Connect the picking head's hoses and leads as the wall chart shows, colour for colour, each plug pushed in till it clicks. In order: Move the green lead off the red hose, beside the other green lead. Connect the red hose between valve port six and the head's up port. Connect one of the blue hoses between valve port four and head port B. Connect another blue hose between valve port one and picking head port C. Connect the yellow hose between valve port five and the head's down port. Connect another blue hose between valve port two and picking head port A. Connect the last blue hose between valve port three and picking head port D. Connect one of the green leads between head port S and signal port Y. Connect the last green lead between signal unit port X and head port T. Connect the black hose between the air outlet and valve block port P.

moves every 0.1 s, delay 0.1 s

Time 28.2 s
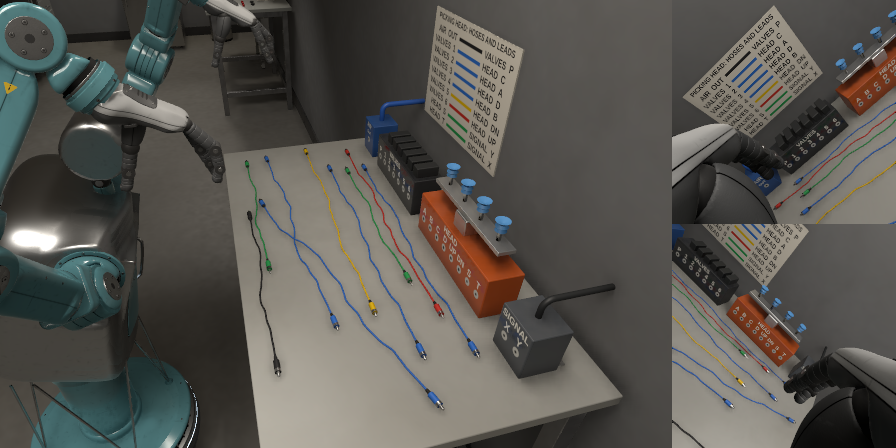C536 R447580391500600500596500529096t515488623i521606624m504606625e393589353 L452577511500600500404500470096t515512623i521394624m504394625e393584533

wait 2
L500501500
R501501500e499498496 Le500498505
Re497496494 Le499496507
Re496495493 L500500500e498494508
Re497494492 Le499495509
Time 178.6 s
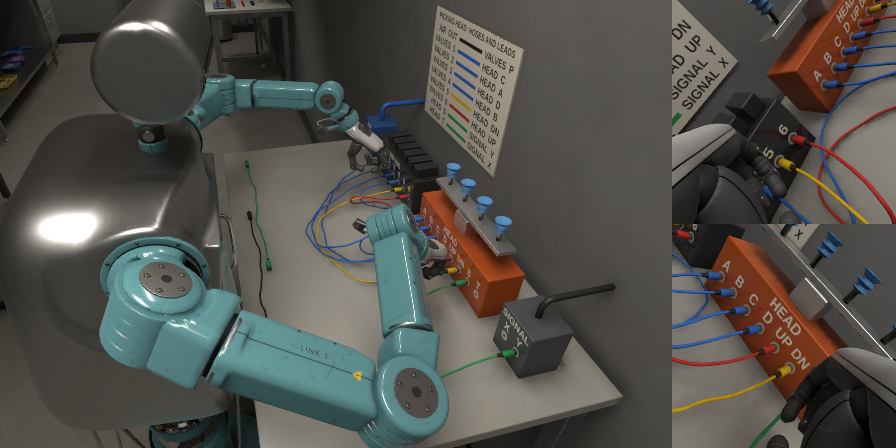C536 R545658421500600504586498552007t517531606i518562608m506544574e522624334 L523655524500600499401500517007t517469606i518437608m506456574e428605532

R488502525499515501500e499500539 L483501553501485500500
R488502525499515501500i500501500 L484501552501486500500
R488502524499513500500 L485501548500488500500
R487504524499511500500 L486502544500489500500
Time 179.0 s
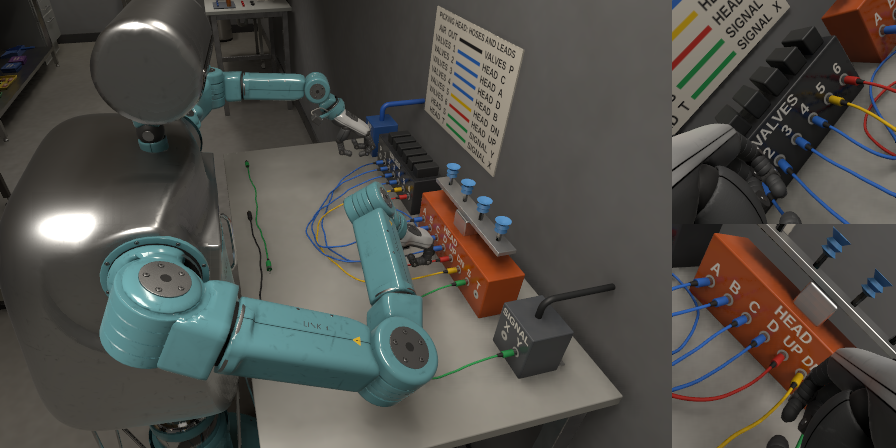C536 R540658431499600502595500531007t517531606i518563608m506544574e521624350 L516655546500600499400500496008t517469606i518437608m506456574e422601533

R488504523499508500500 L489503538501492500500
R490504520499505500500 L491503531501495500500
R494503512 L495502518
hold
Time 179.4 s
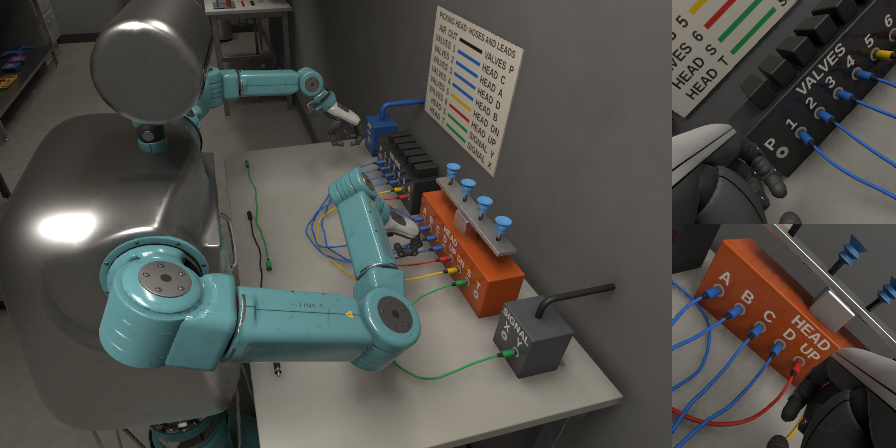C536 R535660440499600501598501519007t517531606i518563608m506544574e518625363 L511656562500600499401500484008t517469606i518437608m506456574e421601533

R500500500
L500500499
hold
hold
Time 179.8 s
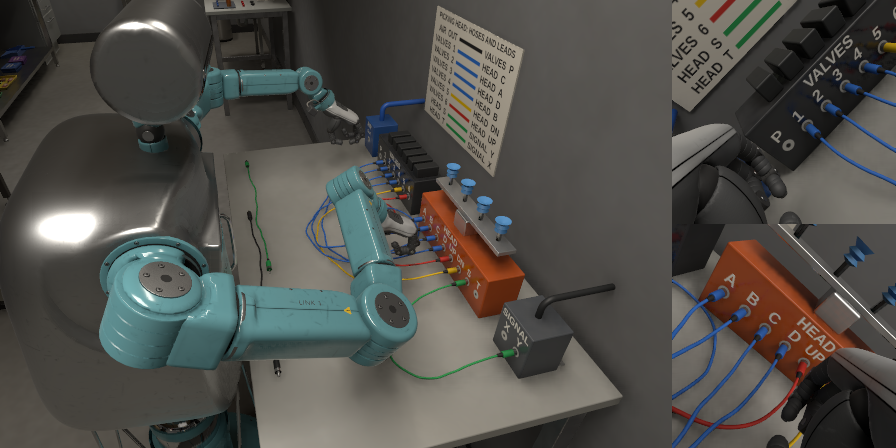C536 R534660441499600501598501518007t517531606i518563608m506544574e517625365 L511656564500600500401500483008t517469606i518437608m506456574e421601533

B499500500
B493502501
B482505503
B470508505
R497498500500501499500 B459511507
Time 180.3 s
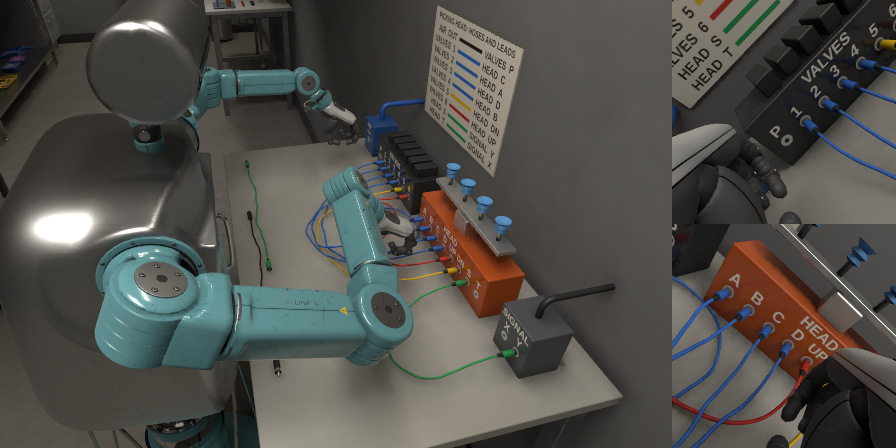C536 R531661442499600501598501519007t517531606i518563608m506544574e514625365 L507657564500600500401500483008t517469606i518437608m506456574e417601533

B450513509
B444515510
B441515511
B440516511
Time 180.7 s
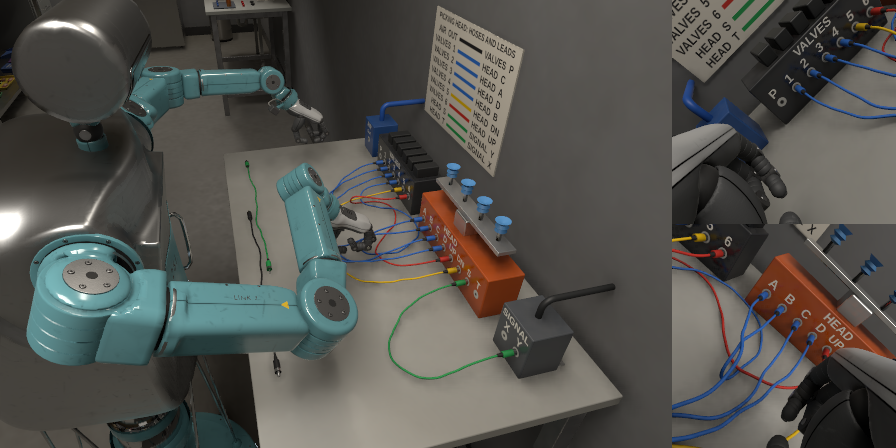C536 R508660445500600501598500520007t517531606i518563608m506544574e493625368 L481656567500600500402500480008t517469606i518437608m506456574e392601533

B441515510
B446514509
B453512508
B462510507
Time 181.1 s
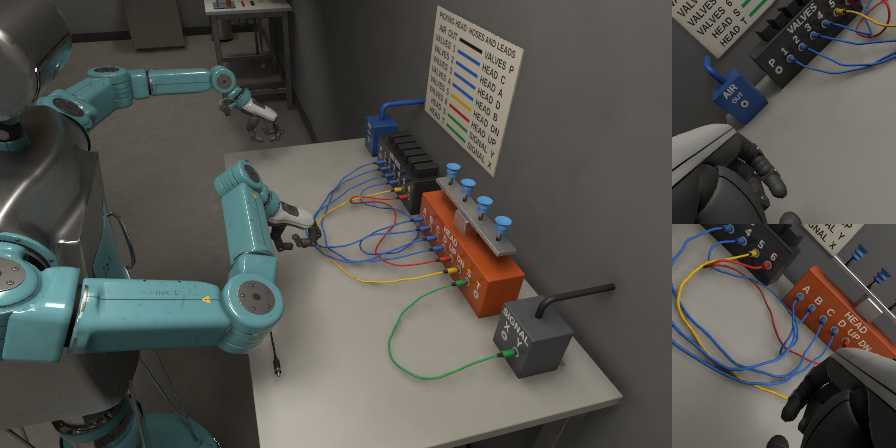C536 R479660447500600501597500523007t517531606i518563608m506544574e467625370 L448656568501600500403501477008t517469606i518437608m506456574e361601532

B473507505
B486504503
hold
hold
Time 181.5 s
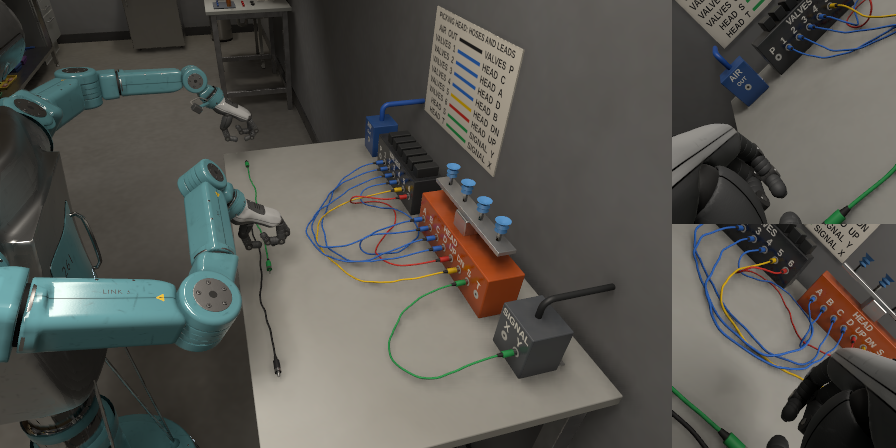C536 R465660448500600501597500525007t517531606i518563608m506544574e455625371 L432656569501600500403501476008t517469606i518437608m506456574e346601531

hold
hold
hold
hold
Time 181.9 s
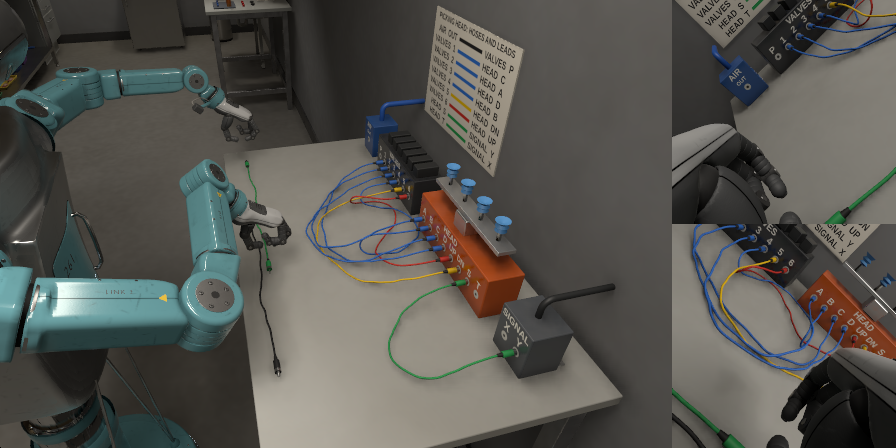C536 R466660449500600501597500525007t517531606i518563608m506544574e455625371 L433656569501600500403500476008t517469606i518437608m506456574e346601531

hold
R500502501 L502505501
R501504501 L504511502
R501506502500499500500 L506514503
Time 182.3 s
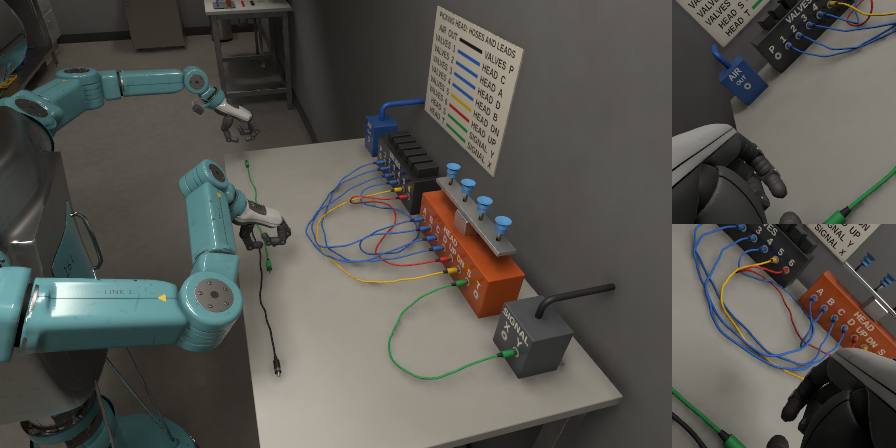C536 R466661449500600501597500525007t517531606i518563608m506544574e455625371 L433658569501600500403500476008t517469606i518437608m506456574e346602531

R501505502 L505513502
L503508501
R500501500
hold
